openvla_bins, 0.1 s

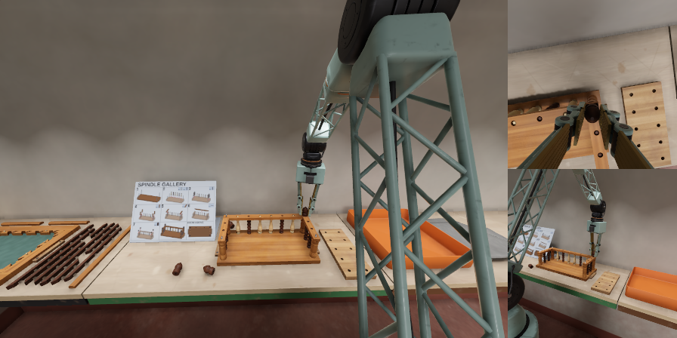R 254 204 838, 0 94 34, 96 9 -26, 28. Base. Head -21 20. Camera 1482, 0 -94 -34

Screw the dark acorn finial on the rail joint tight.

128 128 128 128 149 135 0 128 128 128 128 128
